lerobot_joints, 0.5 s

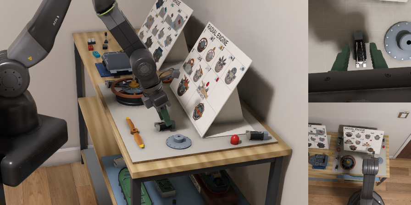R joints 51 43 104 8 12 166, 317 -415 49, 25 -26 -93, -71 -70 1, 38. Torso joints 463. Base. Camera -1056 -923 836, 83 33 -44, 38 -93 1
{"j1.pos": 51.4, "j2.pos": 43.0, "j3.pos": 103.9, "j4.pos": 8.2, "j5.pos": 12.2, "j6.pos": 166.4, "grip.pos": 34, "t1.pos": 463.4, "forward.pos": 0.0, "left.pos": 0.0, "turn_left.pos": 0.0}

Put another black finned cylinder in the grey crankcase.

{"j1.pos": 51.4, "j2.pos": 45.8, "j3.pos": 103.2, "j4.pos": 10.1, "j5.pos": 10.2, "j6.pos": 164.9, "grip.pos": 15, "t1.pos": 463.4, "forward.pos": 0.0, "left.pos": 0.0, "turn_left.pos": 0.0}
